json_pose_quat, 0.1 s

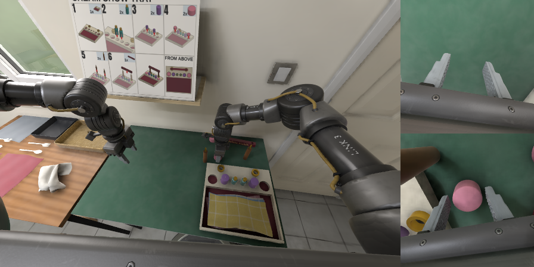R 533 -76 807, 0 0 -100, 99 -11 0, 59. L 425 322 952, 0 0 -100, 99 -10 0, 55. Base. Head 3 49. Camera 128 4 1443, 66 3 -75, 5 -100 0
{"right": {"position": [0.533, -0.076, 0.807], "rotation": [0.001, -0.743, -0.669, 0.001], "gripper": 0.059}, "left": {"position": [0.425, 0.322, 0.952], "rotation": [0.001, -0.742, -0.670, 0.000], "gripper": 0.055}, "base": [0.000, 0.000, 0.000], "head": [0.050, 0.849]}

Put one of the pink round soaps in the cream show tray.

{"right": {"position": [0.533, -0.077, 0.807], "gripper": 0.019}}
